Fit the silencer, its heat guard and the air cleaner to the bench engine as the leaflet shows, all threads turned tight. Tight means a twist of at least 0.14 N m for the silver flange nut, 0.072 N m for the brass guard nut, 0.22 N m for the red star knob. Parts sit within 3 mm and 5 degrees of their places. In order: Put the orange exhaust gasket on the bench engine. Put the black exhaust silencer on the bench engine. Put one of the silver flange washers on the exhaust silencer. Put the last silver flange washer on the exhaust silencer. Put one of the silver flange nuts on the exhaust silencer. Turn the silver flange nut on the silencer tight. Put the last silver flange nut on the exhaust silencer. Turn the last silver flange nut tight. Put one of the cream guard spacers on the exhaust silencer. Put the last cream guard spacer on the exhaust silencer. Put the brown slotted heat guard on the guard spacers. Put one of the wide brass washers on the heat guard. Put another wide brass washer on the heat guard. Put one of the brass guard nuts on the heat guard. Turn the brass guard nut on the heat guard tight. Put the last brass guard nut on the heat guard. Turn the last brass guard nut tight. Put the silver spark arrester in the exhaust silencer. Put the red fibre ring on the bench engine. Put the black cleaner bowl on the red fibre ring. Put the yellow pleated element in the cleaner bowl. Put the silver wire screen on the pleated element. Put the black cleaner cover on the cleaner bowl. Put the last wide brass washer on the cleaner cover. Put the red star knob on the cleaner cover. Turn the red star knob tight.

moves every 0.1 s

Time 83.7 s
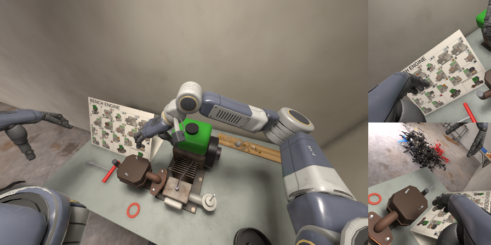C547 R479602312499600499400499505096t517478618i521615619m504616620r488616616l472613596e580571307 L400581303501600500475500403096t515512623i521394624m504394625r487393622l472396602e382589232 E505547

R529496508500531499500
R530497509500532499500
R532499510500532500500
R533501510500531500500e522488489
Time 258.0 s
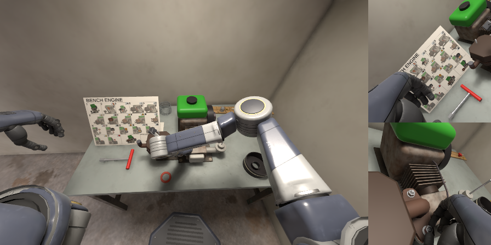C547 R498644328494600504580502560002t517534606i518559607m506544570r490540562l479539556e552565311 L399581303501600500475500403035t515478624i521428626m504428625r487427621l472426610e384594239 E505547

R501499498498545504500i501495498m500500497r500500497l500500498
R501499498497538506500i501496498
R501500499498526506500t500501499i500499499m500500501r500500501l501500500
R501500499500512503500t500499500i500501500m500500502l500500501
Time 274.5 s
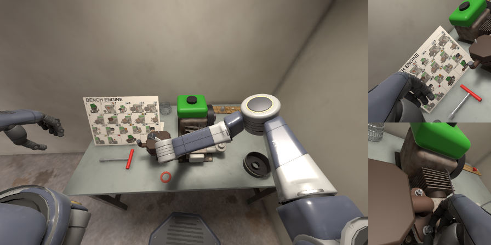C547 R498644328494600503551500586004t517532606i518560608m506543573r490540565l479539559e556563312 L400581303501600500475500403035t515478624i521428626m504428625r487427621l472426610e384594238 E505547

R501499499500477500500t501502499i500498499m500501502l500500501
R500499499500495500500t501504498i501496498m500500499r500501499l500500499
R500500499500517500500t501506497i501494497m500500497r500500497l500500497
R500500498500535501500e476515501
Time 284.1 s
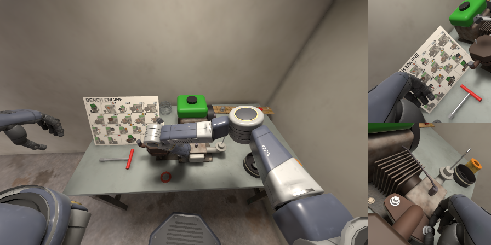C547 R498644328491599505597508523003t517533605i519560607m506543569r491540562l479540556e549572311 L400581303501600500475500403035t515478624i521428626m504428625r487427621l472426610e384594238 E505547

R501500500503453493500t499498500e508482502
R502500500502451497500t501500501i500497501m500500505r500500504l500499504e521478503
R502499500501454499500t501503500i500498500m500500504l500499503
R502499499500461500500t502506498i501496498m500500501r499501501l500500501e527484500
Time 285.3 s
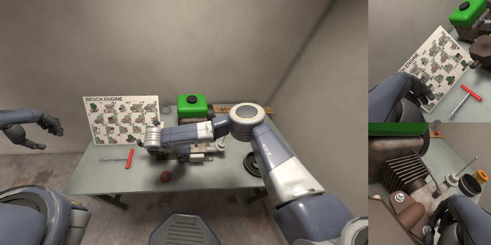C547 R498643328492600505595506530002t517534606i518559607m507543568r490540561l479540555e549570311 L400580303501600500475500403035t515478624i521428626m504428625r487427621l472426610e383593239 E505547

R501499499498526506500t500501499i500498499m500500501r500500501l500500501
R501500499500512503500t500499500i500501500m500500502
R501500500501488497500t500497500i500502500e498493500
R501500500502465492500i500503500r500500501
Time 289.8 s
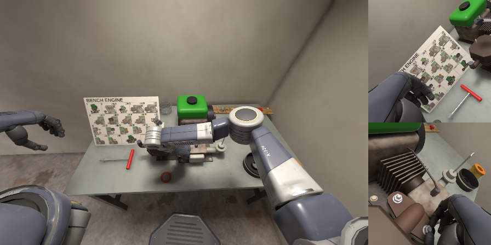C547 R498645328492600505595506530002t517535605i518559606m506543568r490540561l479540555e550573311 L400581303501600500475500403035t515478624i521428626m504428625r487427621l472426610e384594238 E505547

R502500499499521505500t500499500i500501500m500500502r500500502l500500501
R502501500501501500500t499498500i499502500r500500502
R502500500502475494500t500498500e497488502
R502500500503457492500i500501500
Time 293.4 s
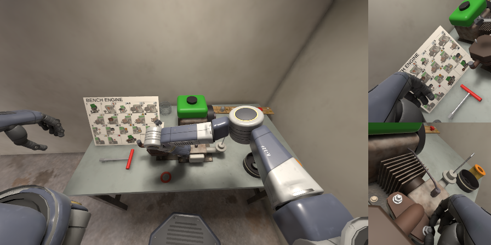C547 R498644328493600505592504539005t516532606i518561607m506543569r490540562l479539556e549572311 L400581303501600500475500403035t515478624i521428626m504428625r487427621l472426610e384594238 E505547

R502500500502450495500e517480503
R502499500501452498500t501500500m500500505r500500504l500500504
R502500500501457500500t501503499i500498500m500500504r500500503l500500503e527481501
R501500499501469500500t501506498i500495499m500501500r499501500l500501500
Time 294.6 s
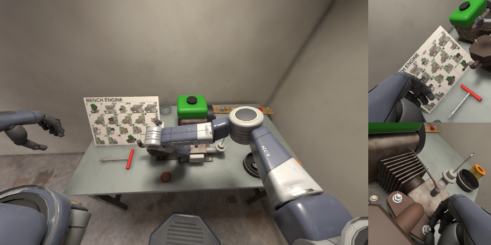C547 R498645327492600505595506531001t516535606i518558607m507544566r490541558l479540553e550573311 L399581303501600500475500403035t515478624i521428626m504428625r487427621l472426610e384594239 E505547

R502500500499522505500t500500499i500500501m500500502r500499501l500500501
R502500500500501500500t500498500i500502500m500500502e500499500
R502500501502475494500t501497501i500503500r500500501e498487502
R502500501503458493500t501498500
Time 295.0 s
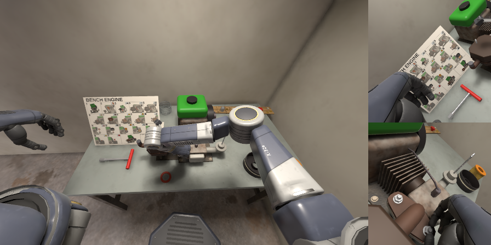C547 R498644328493600505592504540005t516532606i518560607m507544567r491540559l478540554e549571311 L400580303501600500475500403035t515478624i521428626m504428625r487427621l472426610e384593238 E505547

R502500500502451495500e516481503
R502499500501452498500t502501500i500500501m500500507r499500507l500499506
R502499499501457499500t502504499i500497499m500500505r499500505l500499504e527481501
R501500499500469500500t502507498i501494498m500500501r500501501l500500501
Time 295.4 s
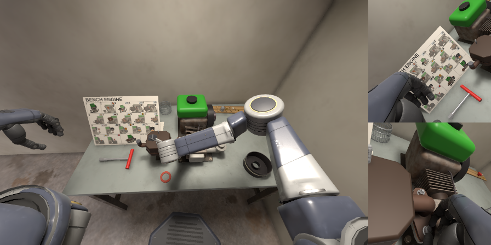C547 R498644328494600503546500589003t518533606i518560607m507543572r490540564l478539558e559563312 L399580303501600500475500403035t515478624i521428626m504428625r487427621l472426610e383593239 E505547

R501500499500485500500t501508497i501493497m500500497r500500497l501501497
R500499499500505500500m500500497r500500497
R500499499500527501500t500507497m500500497r500500497l501501498e480511500
R500500499500542501500i501494497m500500497l501501498 Le502501501
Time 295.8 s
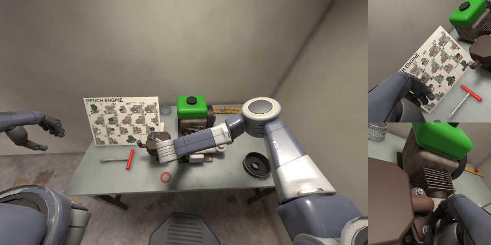C547 R498646328494600503562501578001t517535606i518559607m507544568r490541560l479540555e558566311 L399582303501600500475500403035t515478624i521428626m504428625r487427621l472426610e384595238 E505547

R500500498499548501500t501507497i501493497m500500497r500501497l500501498e471521498
R500500498498547503500m500500497l500500498
R501501499497542506500e488514498
R501501499498532506500t501504498i501497498m500500499
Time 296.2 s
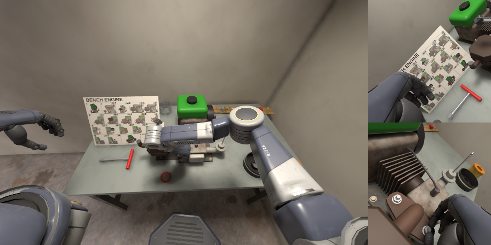C547 R498644328491599505597508524002t517534606i518558607m507544565r490541558l479540553e550572311 L400581303501600500475500403035t515478624i521428626m504428625r487427621l472426610e384594239 E505547

R502500499499520504500t500501500i500501500m500500502r500500501l500500501
R502500499499511503500t500499500i500502500m500500502
Rt500497500i499503500
hold
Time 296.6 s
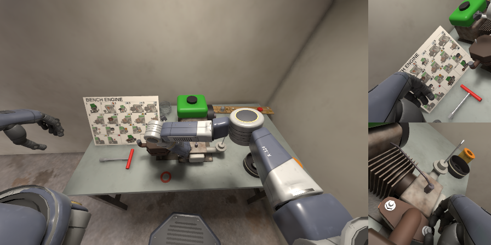C547 R498644327489599505599511510005t517532606i518560607m507544567r490541559l478540554e550574310 L400580303501600500475500403035t515478624i521428626m504428625r487427621l472426610e384594239 E505547

hold
Ri500501500
R500500499501489498500
R500500500502470493500t501500500
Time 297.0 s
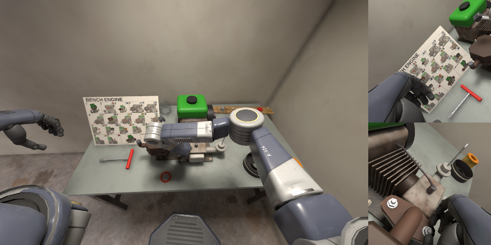C547 R498644327490599505597508523006t517531606i518562607m507544567r490541559l478540554e550574310 L399580303501600500475500403035t515478624i521428626m504428625r487427621l472426610e384594239 E505547

R500500500503456492500e503483502
R501500500503451495500
R502499500502452498500t500501500i500500501m500500508r500499507l501499506e525481502
R502499499501456500500t500503499i500498500m500500506r500499506l501499505e527481501
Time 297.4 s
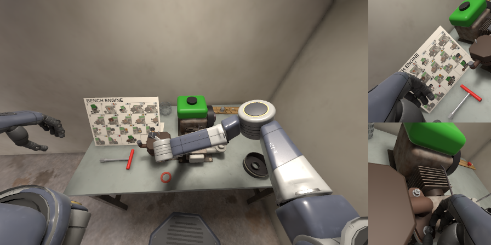C547 R498646328495600504564500577006t518531606i518562607m507543568r490541560l478540555e556568311 L400582303501600500475500403035t515478624i521428626m504428625r487427621l472426610e384595239 E505547

R501500499500469500500t500503500i500498501m499500506r500499506l500499505
R501500499500485500500t500502499i500499499r500500502
R500498500500505501500t501504498i501496498m500500499r500500499l500500499
R500499499500527501500m500500497r500500497l501500497e481509501
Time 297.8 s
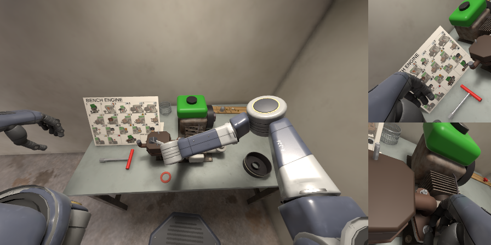C547 R498645328493600502549501587002t518534605i519560607m506543573r490540565l478539559e561564311 L399581303501600500475500403035t515478624i521428626m504428625r487427621l472426610e384594239 E505547

R500500498500542500500t500502499i500498499
R500499499499548501500t500503500i500498500m500500497r500500497l501501497e470519498
R500499499498547503500t500503499m500500497r500500497
R501500498497542505500t501504499i500497499m500500497l500500498
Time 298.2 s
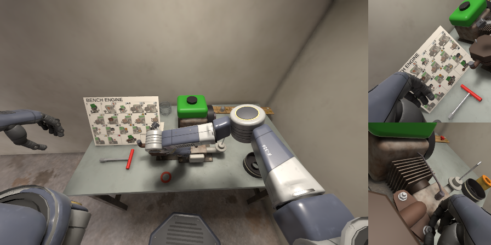C547 R498645328493600505593505537002t517534606i518559607m506543569r490540561l479540555e550571311 L399581303501600500475500403035t515478624i521428626m504428625r487427621l472426610e384594239 E505547

R502501498497532506500t501502499i500498499m500500499r500500499e497512498
R502500499499521505500t500500499i500500499m500500502r500500502l500499501
R502500499501501500500t500498500i500502500r500500502
R502500499502475494500
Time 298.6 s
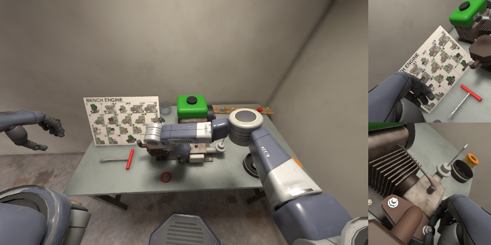C547 R498645328491599505597508523004t517533605i518560607m506543570r491540562l479539556e549574310 L400581303501600500475500403035t515478624i521428626m504428625r487427621l472426610e384594239 E505547

R501500500503457492500e504485502
R501500500502450495500e515480503
R502499500501451498500m500500504r500501504l500500504
R502499500501456500500t501503499i500498499m500500503r499501503l500500503e527482501
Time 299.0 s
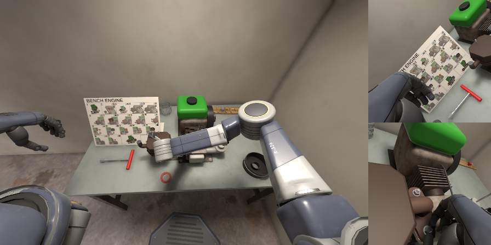C547 R498646328494600503557501582005t517532606i518561607m506543572r491540564l479539558e556568311 L400582303501600500475500403035t515478624i521428626m504428625r487427621l472426610e384595239 E505547

R501499500501469500500t501500500i500500501m500500503r499500503l500500503
R501499499500485500500t501503499i500498499m500501500r499500500l500501500
R500500499500505500500t501505498i501496498m500500497r500500497l501500497
R499500499500527501500t500504499i500497499e480510501
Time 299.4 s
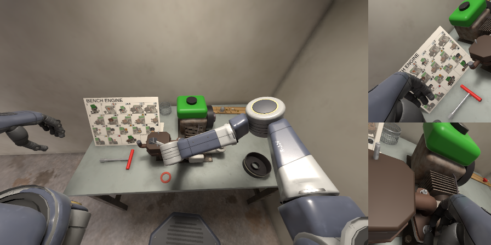C547 R498646328494600503549500587003t518534605i519560606m506543572r490540564l479539558e560565311 L399581303501600500475500403035t515478624i521428626m504428625r487427621l472426610e384595239 E505547

R500500499500542501500t500502500m500500497l501500497
R500499499499548501500t501503500i500498500m500500497r500500497l501500498e472519498
R500500499498547503500t501504499i500497499m500500497l501500498
R501500498497542506500t502505497i501496498m500500497r500500497l500500498
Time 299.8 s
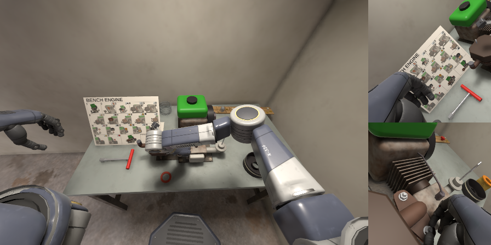C547 R498645328493600505593505538002t517534605i518559607m506543568r490540561l479539555e550571311 L399581303501600500475500403035t515478624i521428626m504428625r487427621l472426610e384594239 E505547

R502501498497533506500t501502499i501498499m500500499r500500499l500500499e497512498
R502501499498521504500t500499500i500501500m500500502r500500502l500500501
R502500499500501500500t500498501i500502501r500500502
R502501499502475494500i499503501
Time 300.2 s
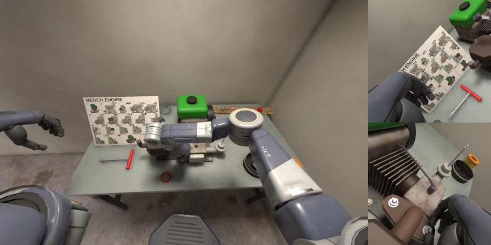C547 R498645328490599505598509518003t517534605i519560607m506543569r490540562l479539555e550574310 L400581303501600500475500403035t515478624i521428626m504428625r487427621l472426610e384594239 E505547

R502500500503457492500e503485502
R502500500503451495500e514480503
R502500500502452498500t501501500i500499500m500500505r500500504l500500504
R502500499500457500500t501504499i501497499m500500503r500501503l500500503e527482501
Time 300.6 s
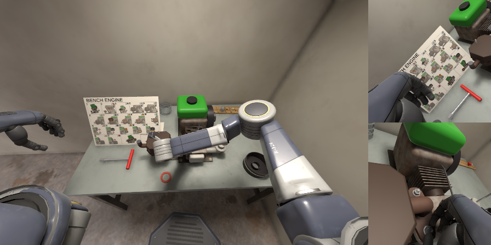C547 R498645328495600504564500577005t517532606i518562607m506543570r490540563l479539556e556568311 L400581303501600500475500403035t515478624i521428626m504428625r487427621l472426610e384595239 E505547

R501499499500469500500t501505498i501496498m500501500r500501500l500501500
R501499499500485500500t500505498i500496498m500500497r500500497l501500497
R500499500500505500500i500496499m500500497r500500497l501500498
R500499499500527501500t500504498m500500497r500500497l500500498e480512500
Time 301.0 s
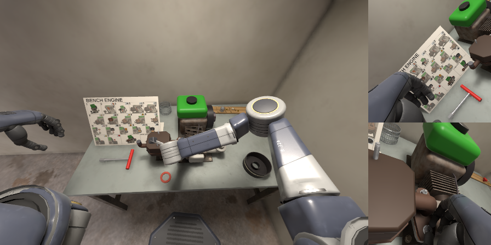C547 R498645328494600503549501587002t517535606i518559607m506543570r490540562l479539556e560565311 L399581303501600500475500403035t515478624i521428626m504428625r487427621l472426610e384595239 E505547

R500499499500541501500t501506497i501495498m500500497r500500497l500500498
R500500498499547501500t501507497i501494497m500500497e470519498
R500500498498547503500m500500497r500501497l501501498
R501500499497542506500m500500497l501501498e488514498
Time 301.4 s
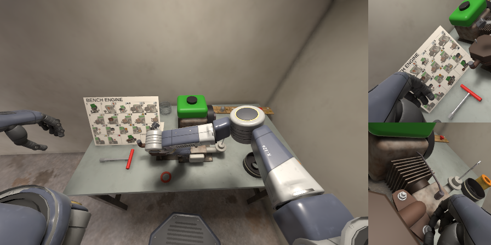C547 R498645328493600505593505536001t517535606i518559607m507544566r490541559l479540553e550572311 L399581303501600500475500403035t515478624i521428626m504428625r487427621l472426610e384594239 E505547

R501500499498532506500t501504499i501497499m500500499r500500499l500500499
R502500499499520504500t500500499i500500501m500500502r500499501l500499501
R502500500500500500500t500498500i500502500
R501500500502474495500t500498500i499503500
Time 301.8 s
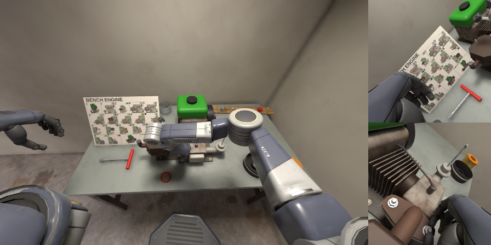C547 R498645328491599505597508523003t517534606i518560607m507544567r491540559l479539554e549574310 L400581303501600500475500403035t515478624i521428626m504428625r487427621l472426610e384594239 E505547

R501500500503457493500e505485502
R502500500502450495500
R502499500502451498500t500501500i500499500m500500507r499500507l500500506e526478503
R502500499501457500500t501504499i501497499m500500506r499500506l500500505
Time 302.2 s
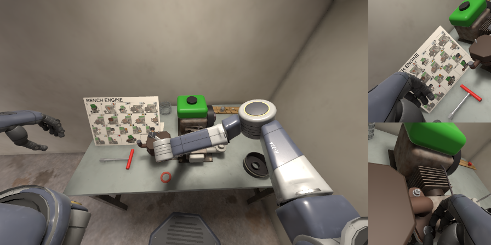C547 R498645328494600503557500582005t517533606i518561607m507543571r490540563l479539557e556567311 L400581303501600500475500403035t515478624i521428626m504428625r487427621l472426610e384594239 E505547

R502499500500469500500t501507498i501494498m500500501r500501501l500500501
R501499500500485500500t501508497i501494497m500500497r500500497
R500499499500506500500r500500497l501501497e494499501
R499500499500527500500t500504498i500497499m500500497r500500497l501501498
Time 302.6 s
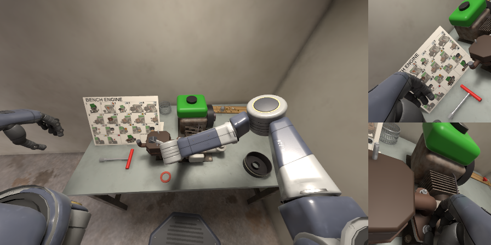C547 R498644328494600503549501587001t518535606i518559607m507543569r490540561l479540556e560563312 L399580303501600500475500403035t515478624i521428626m504428625r487427621l472426610e383593239 E505547

R499500499500541501500t500504498m500500497l501501498e470519499
R500500499499548501500t501505497i501495498m500500497r500501497l500500498
R501500499498547503500t502506497m500500497r500501497l500500498e478518497
R501500498497542506500t502507496i501494497m500500497l500500498
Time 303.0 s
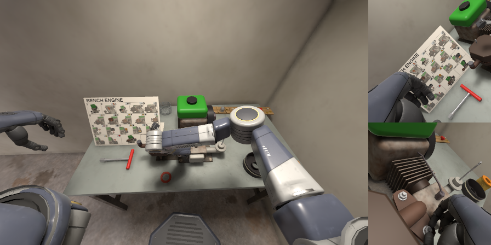C547 R498645328493600505593505538002t517534606i518559607m507543565r490541558l479540553e550572311 L399581303501600500475500403035t515478624i521428626m504428625r487427621l472426610e384594239 E505547

R501500499498533506500t500504499i500497499m500500499r500500499l500500499
R502500499499522504500t499500500i500500501m500500502r500499502l500500501
R502500499500501500500t500499500i500502500e500499500
R501501499501475494500t500498500i499503500e499487502
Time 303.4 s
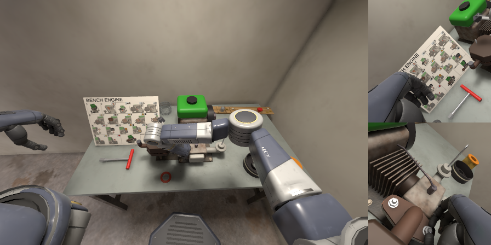C547 R498645328491599505597508523003t517533606i518560607m507543566r490540559l478540553e550575310 L400581303501600500475500403035t515478624i521428626m504428625r487427621l472426610e384594239 E505547

R501500500503457493500t500498500i500503500
R502499500503451496500e518481503
R502499500502452498500t501501500i500499500m500500507r500500506l501499506
R502500500501457499500t501504499i500497499m500500506r500500505l501499505e528482501
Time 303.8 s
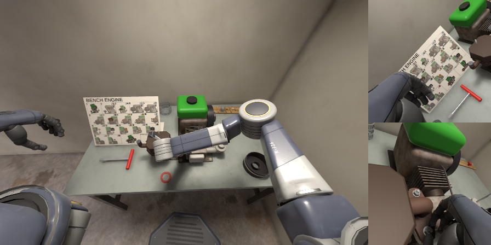C547 R498645328494600503557500582005t517532606i518561607m507543570r490540563l479539557e556567311 L400581303501600500475500403035t515478624i521428626m504428625r487427621l472426610e384594239 E505547

R501500499500469500500t501506498i500495498m500500502r500501501l500500502
R500499499500485500500t501506498m500500497r500500497l500500498
R500499499500505500500t501505498i501496499r500500497
R500499499500527500500m500500497r500500497l501501498e481510501
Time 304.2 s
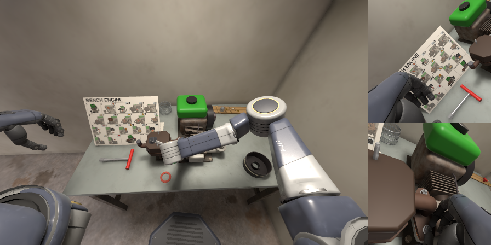C547 R498645328494600503549501587002t517534606i518559607m507543569r490540561l479539556e561564312 L399581303501600500475500403035t515478624i521428626m504428625r487427621l472426610e383594239 E505547

R500500499500542501500t501505497i501496498m500500497r500500497l501501498
R499500499499548501500t501507497i501495498m500500497l501501498e472519498
R500500499498547503500m500500497r500501497l500500498
R501500499497542506500t502508496i501494497m500500497l500500498
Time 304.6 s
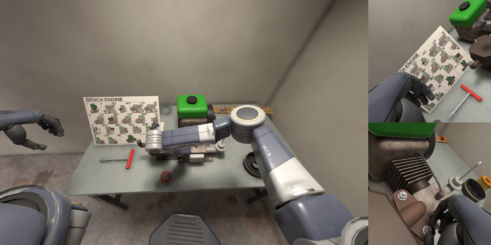C547 R498644328493600505593505538002t516534606i519559607m507543565r491541558l479540553e550572311 L399581303501600500475500403035t515478624i521428626m504428625r487427621l472426610e384594239 E505547

R501500499498533506500t501504498i500497498m500500499r500500499l500500499e496510498
R501500499499522504500t500500499i499500500m500500502r500499501l500500501
R501500499499512503500t500498500i500502500
Ri500503500
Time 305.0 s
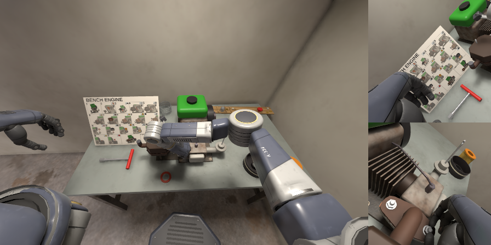C547 R498645328489599505599511511003t516534606i518559607m507543566r491540558l479540554e550575310 L399581303501600500475500403035t515478624i521428626m504428625r487427621l472426610e384594239 E505547

Rr500500501
hold
R501499499
Rt501499500
hold
R501499499
Rm500500501l501500501
R501499499i500500501m500500504r500500503l501499502
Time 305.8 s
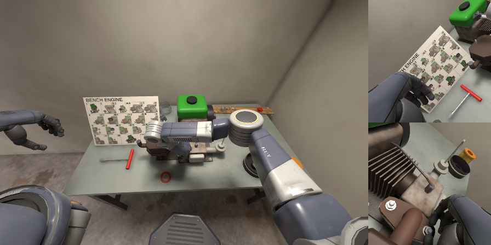C547 R498645328488599505599511510006t517531606i518562607m507543567r491540559l479540554e550575310 L399581303501600500475500403035t515478624i521428626m504428625r487427621l472426610e384594239 E505547

Ri499501501m500500505r500500504l501498503
Rm500500505
R501499499501497499500m499500504r499501503l500500502
R501499499502480495500r499500502l500500502
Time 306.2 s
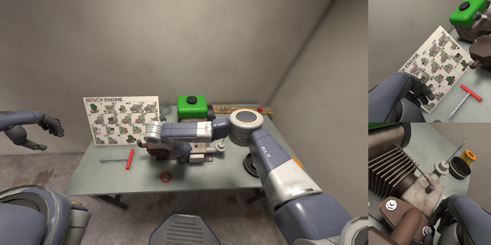C547 R498644328490599505598509516007t517531606i518563608m506543573r490540564l479539558e550575310 L399581303501600500475500403035t515478624i521428626m504428625r487427621l472426610e384594239 E505547

R501500499503462492500r499500502e500486502
R501500500503453494500r500500502l500500502
R502499500502450497500t500504500i500496500e523480503
R502499500501454499500t500502499i500498499
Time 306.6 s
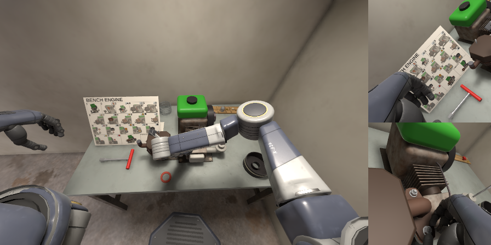C547 R498645328494600504564501577005t517533606i518562608m506543574r490540566l479539560e555568311 L400581303501600500475500403035t515478624i521428626m504428625r487427621l472426610e384594239 E505547

R501500500500462500500t501504498i501496498m500501498r500500498l500501498e525485500
R501500499500477500500t500499500i500499500m500501501r499500500l500500499
R501499499500494500500t500502499i500497499m500501500r500500499
R500499499500516500500m500500498r500501498l500500499
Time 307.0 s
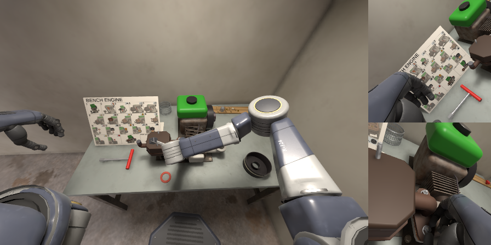C547 R498645328494600502543501590003t517534605i518560607m506544573r490540565l479539559e562564311 L399581303501600500475500403035t515478624i521428626m504428625r487427621l472426610e384594239 E505547

R499500499500535500500t501503499i501496499r500500497l501500497e472516500
R500500499500546501500t501503499m500500497r500500497
R500500498499549502500t501504499i500496499m500500497r500500497l501501498e472519497
R501500498497545504500t501505498m500500497r500500497l500500498
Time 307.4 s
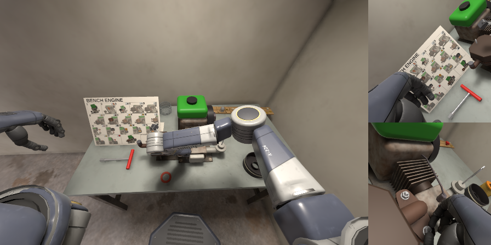C547 R498645328494600505590503544002t517534606i518558607m506544569r490540561l479540556e551572311 L399582303501600500475500403035t515478624i521428626m504428625r487427621l472426610e384595239 E505547

R501500498497538506500t501504499r500500498
R502500498498526506500t500501499i500499499m500500501r500500501l500499500e499508499
R502500499500511503500t500499500i500501500m500500502l500500501
R501500500501487497500t500497500i500503500
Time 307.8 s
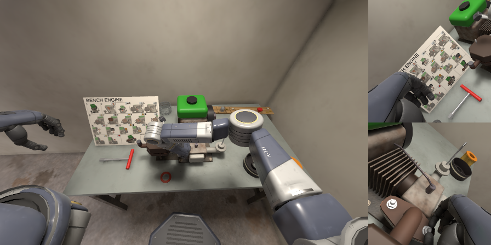C547 R498645327489599505599510514002t517534606i518558607m506544569r490540561l479539555e550575310 L400581303501600500475500403035t515478624i521428626m504428625r487427621l472426610e384594239 E505547

R501500500503464492500
R501500500503453494500t500498500e510483503
R502499500502450497500t500504501i500498501m500500504r500500504l501500504
R502499500501454499500t501502500i500499500e527480502
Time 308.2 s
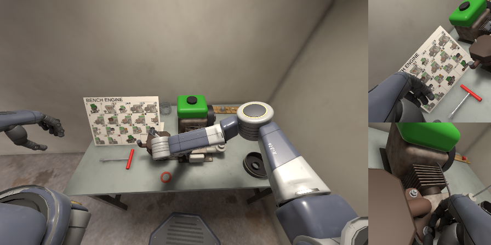C547 R498645328494600503564501577004t517533606i518560608m506543572r490540564l479539558e555569311 L400581303501600500475500403035t515478624i521428626m504428625r487427621l472426610e384594239 E505547

R502499499501461500500t500502501i500498501m500500504
R501499499500476500500t500500499i500499499m500500501
R500500499500494500500t500503498i500496498m500500498r500500498l500500498
R500500499500517500500t501504498i501495498m500500497r500500497e486504501
